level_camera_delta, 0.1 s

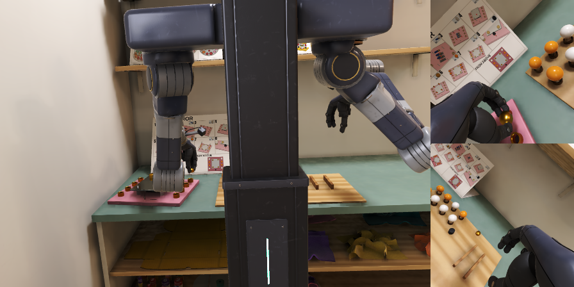R 420 206 1176, -3 99 14, -21 -14 97, 50, tips 15 14 124, 24 79 126, 6 79 125, -10 41 66, -22 39 60. L -123 374 1330, 0 100 0, -25 0 -97, 17, tips 15 -31 124, 23 -63 125, 6 -62 125, -10 -43 56, -22 -42 51. Base. Camera 460, -1 20 98, 100 6 0

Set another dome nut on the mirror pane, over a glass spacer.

R500500500500500500499t500500500i501500500r500500500l500500500 L451500520501497501485t502486496i499508498m499505498r500500500l500500500 B500500500
